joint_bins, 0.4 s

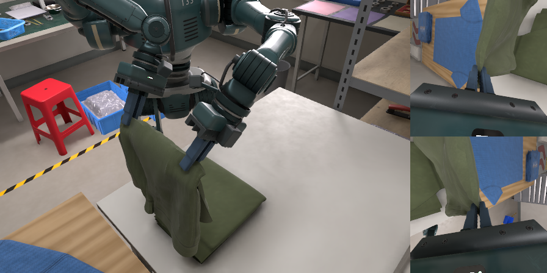R joints 136 13 -129 110 -85 78 46, 471 -137 1113, 44 -44 -78, 44 -66 61, 7. L joints 93 9 -83 44 -66 69 -120, 643 -25 1111, 14 -62 -77, -43 66 -61, 7. Torso joints 439. Base. Camera 1069 -60 1525, -76 12 -63, 19 98 -4

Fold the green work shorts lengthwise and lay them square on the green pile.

128 128 128 128 128 128 128 16 128 128 128 128 128 128 128 15 128 128 128 128
